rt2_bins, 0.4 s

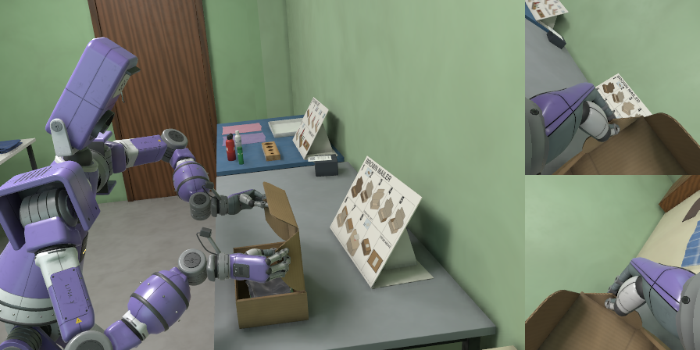R 570 -153 217, 81 57 -11, 58 -82 0, 0, tips 16 38 123, 21 50 125, 5 52 124, -12 53 120. L 570 176 217, 82 -57 -11, -57 -82 0, 0, tips 14 -37 123, 17 -50 125, 4 -51 124, -12 -56 120. Base. Camera 486 -1176 779, 5 94 -33, 99 -8 -9

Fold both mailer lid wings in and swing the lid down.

0 125 137 129 122 139 111 255 128 128 128 128 128 128 128 128 128 128 128 128 126 118 128 134 139 146 255 128 128 128 128 127 129 129 127 128 128 128 128 128 128 128
